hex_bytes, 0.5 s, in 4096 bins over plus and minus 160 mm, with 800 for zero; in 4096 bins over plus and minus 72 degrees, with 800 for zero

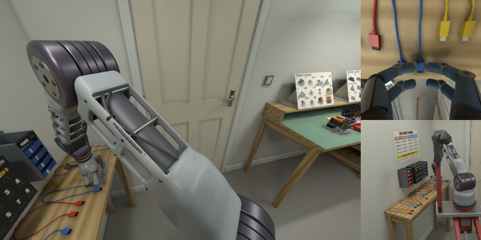R -394 569 391, 9 100 2, -28 0 96, 19, tips 18 -18 131, 18 18 131, -18 18 130, -18 -18 130. Base. Camera 1414, 0 51 86, 100 0 0

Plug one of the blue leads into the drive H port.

9207FC9097FF80A80FD87800800800800800800800800800800800800800800800
